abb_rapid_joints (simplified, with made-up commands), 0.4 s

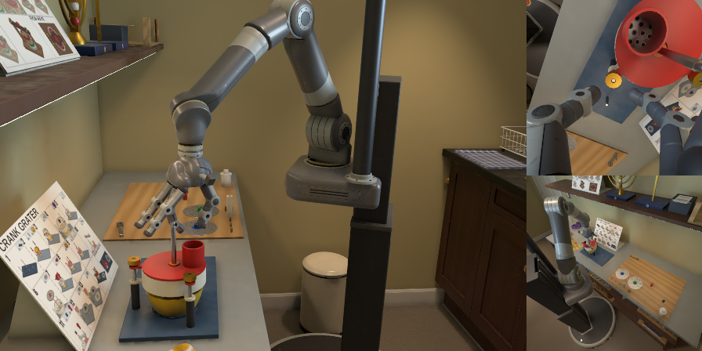R joints -63 26 -5 105 -13 57 -9, 335 455 201, 1 0 -100, 64 77 1, 37, tips 0 -31 175, 30 124 157, 0 29 178, -30 123 159. Torso joints 790. Base. Camera -135 1534 672, 24 -93 -28, -96 -26 3
MoveAbsJ [-63.1,26.3,-5.1,104.7,-12.6,56.9,-8.6], v10, fine, tool0;
g_MoveTo 36.8;
Set_thumb [0.0,-31.0,175.3];
Set_index [30.3,124.3,157.2];
Set_middle [0.0,29.0,178.1];
Set_ring [-30.3,123.0,158.6];
Set_torso [790.2];
Set_base [0.0,0.0,0.0];

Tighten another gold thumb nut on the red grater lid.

MoveAbsJ [-62.6,28.0,-4.4,105.4,-11.8,54.6,-9.4], v60, fine, tool0;
g_MoveTo 37.0;
Set_thumb [0.0,-30.4,175.2];
Set_index [30.3,123.5,158.0];
Set_middle [0.0,29.2,178.2];
Set_ring [-30.3,125.5,156.2];
Set_base [0.1,0.0,0.0];
